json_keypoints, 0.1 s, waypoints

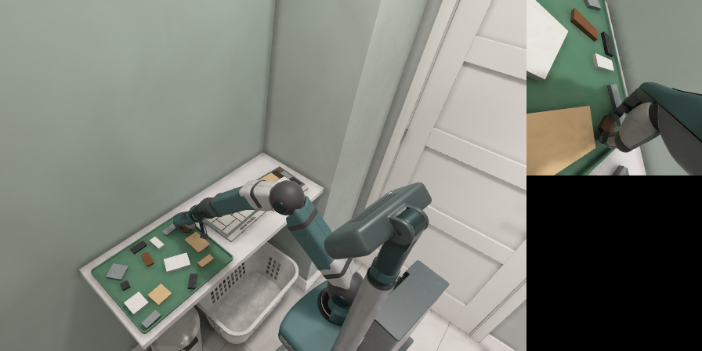R 676 202 19, 24 -25 -94, 73 68 0, 11, tips 15 29 125, 15 67 125, 7 44 68. Base. Camera -173 604 1109, 55 -52 -65, -64 -76 7
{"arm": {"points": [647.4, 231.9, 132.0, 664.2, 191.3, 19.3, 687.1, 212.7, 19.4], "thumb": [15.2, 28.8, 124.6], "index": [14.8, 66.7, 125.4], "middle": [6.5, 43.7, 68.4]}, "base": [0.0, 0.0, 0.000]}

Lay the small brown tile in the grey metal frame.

{"arm": {"points": [628.4, 238.2, 123.2, 668.2, 194.3, 18.4, 680.6, 210.0, 18.4], "thumb": [15.3, 33.0, 123.1], "index": [16.1, 60.9, 124.0], "middle": [6.4, 43.7, 69.0]}, "base": [0.2, 0.0, 0.000]}
